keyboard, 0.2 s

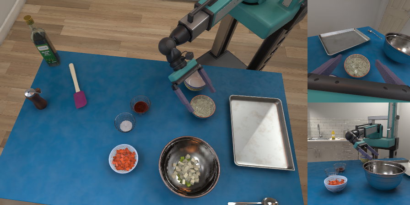R 210 849 458, 57 54 -62, -74 0 -68, 128. Camera 1826, 0 89 46, 100 0 0

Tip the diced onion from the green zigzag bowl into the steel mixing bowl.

> d4 f15 s4
